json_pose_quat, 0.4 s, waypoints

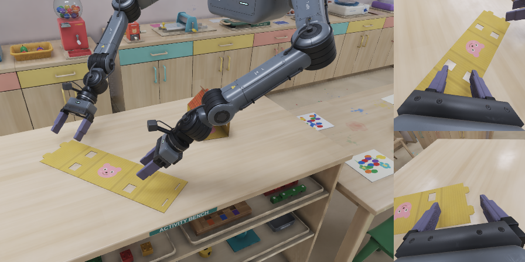R 744 -112 833, 76 31 -57, 35 -94 -4, 94. L 653 212 836, 53 -46 -71, -68 -73 -3, 52. Base. Camera 1028 816 1419, -58 -61 -54, -73 68 3
{"right": {"position": [0.744, -0.112, 0.833], "rotation": [0.098, -0.874, -0.150, -0.451], "gripper": 0.094}, "left": {"position": [0.653, 0.212, 0.836], "rotation": [0.125, 0.858, -0.346, 0.359], "gripper": 0.052}, "base": [0.000, 0.000, 0.000]}

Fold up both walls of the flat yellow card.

{"right": {"position": [0.744, -0.113, 0.834]}, "left": {"position": [0.641, 0.228, 0.837], "rotation": [0.077, 0.888, -0.215, 0.399], "gripper": 0.094}}
